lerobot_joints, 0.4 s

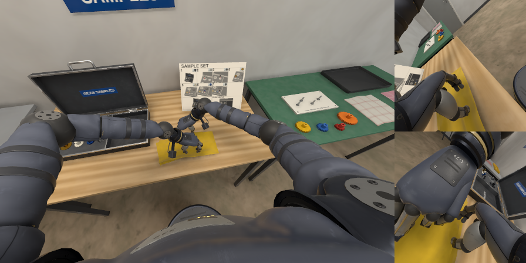R joints 53 23 -68 69 88 -60 -58, 549 -45 54, 0 0 -100, 1 100 0, 45, tips 15 17 124, 24 77 126, 6 76 125, -10 40 66, -22 39 59. L joints 81 15 -121 89 100 -22 -28, 441 -58 55, 0 0 -100, 1 100 0, 44, tips 15 -17 125, 24 -76 125, 6 -76 125, -10 -40 66, -21 -39 59. Torso joints 801. Base. Head -13 54. Camera 121 -16 682, 57 -13 -81, -22 -98 0
{"right_j1.pos": 52.7, "right_j2.pos": 23.3, "right_j3.pos": -68.0, "right_j4.pos": 69.1, "right_j5.pos": 87.6, "right_j6.pos": -59.9, "right_j7.pos": -58.4, "right_grip.pos": 47, "right_thumb_x.pos": 15.2, "right_thumb_y.pos": 16.9, "right_thumb_z.pos": 124.4, "right_index_x.pos": 23.7, "right_index_y.pos": 76.6, "right_index_z.pos": 125.6, "right_middle_x.pos": 6.1, "right_middle_y.pos": 76.4, "right_middle_z.pos": 125.3, "right_ring_x.pos": -9.9, "right_ring_y.pos": 40.5, "right_ring_z.pos": 66.0, "right_little_x.pos": -21.7, "right_little_y.pos": 38.8, "right_little_z.pos": 59.3, "left_j1.pos": 80.9, "left_j2.pos": 15.5, "left_j3.pos": -120.5, "left_j4.pos": 88.9, "left_j5.pos": 99.9, "left_j6.pos": -22.0, "left_j7.pos": -28.0, "left_grip.pos": 46, "left_thumb_x.pos": 15.2, "left_thumb_y.pos": -17.2, "left_thumb_z.pos": 124.6, "left_index_x.pos": 23.6, "left_index_y.pos": -76.1, "left_index_z.pos": 125.2, "left_middle_x.pos": 6.5, "left_middle_y.pos": -76.4, "left_middle_z.pos": 125.2, "left_ring_x.pos": -9.8, "left_ring_y.pos": -39.9, "left_ring_z.pos": 66.3, "left_little_x.pos": -21.0, "left_little_y.pos": -39.4, "left_little_z.pos": 59.5, "t1.pos": 801.1, "forward.pos": 0.0, "left.pos": 0.0, "turn_left.pos": 0.0, "pan.pos": -12.5, "tilt.pos": 54.5}

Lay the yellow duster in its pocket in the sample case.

{"right_j1.pos": 52.7, "right_j2.pos": 23.3, "right_j3.pos": -68.0, "right_j4.pos": 69.2, "right_j5.pos": 87.5, "right_j6.pos": -59.8, "right_j7.pos": -58.3, "right_grip.pos": 46, "right_thumb_x.pos": 15.2, "right_thumb_y.pos": 16.9, "right_thumb_z.pos": 124.3, "right_index_x.pos": 23.4, "right_index_y.pos": 76.2, "right_index_z.pos": 125.6, "right_middle_x.pos": 6.1, "right_middle_y.pos": 77.1, "right_middle_z.pos": 124.9, "right_ring_x.pos": -9.9, "right_ring_y.pos": 40.5, "right_ring_z.pos": 66.1, "right_little_x.pos": -21.5, "right_little_y.pos": 38.8, "right_little_z.pos": 59.3, "left_j1.pos": 79.9, "left_j2.pos": 16.1, "left_j3.pos": -119.2, "left_j4.pos": 89.0, "left_j5.pos": 97.9, "left_j6.pos": -23.0, "left_j7.pos": -27.1, "left_grip.pos": 46, "left_thumb_x.pos": 15.2, "left_thumb_y.pos": -16.5, "left_thumb_z.pos": 124.3, "left_index_x.pos": 23.7, "left_index_y.pos": -75.4, "left_index_z.pos": 125.2, "left_middle_x.pos": 6.3, "left_middle_y.pos": -76.9, "left_middle_z.pos": 125.1, "left_ring_x.pos": -9.8, "left_ring_y.pos": -40.0, "left_ring_z.pos": 66.3, "left_little_x.pos": -21.2, "left_little_y.pos": -39.4, "left_little_z.pos": 59.0, "t1.pos": 801.3, "forward.pos": 0.0, "left.pos": 0.0, "turn_left.pos": 0.0, "pan.pos": -12.5, "tilt.pos": 54.5}
